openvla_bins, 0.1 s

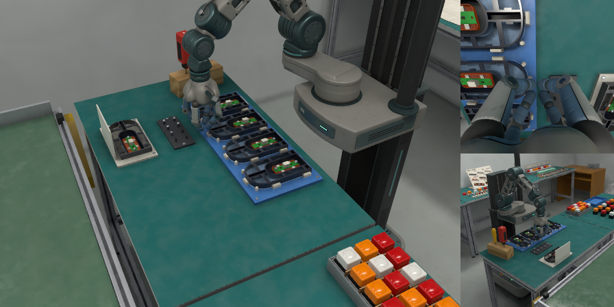R -84 -94 1421, 2 79 62, -95 -19 26, 14, tips 0 -17 158, 16 0 157, 0 17 158, -17 0 158. Base. Camera 1675, -1 -78 -62

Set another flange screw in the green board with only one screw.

111 127 130 128 128 128 22 128 128 128 128 128 128 128 128 128 128 128 128 128 128 128
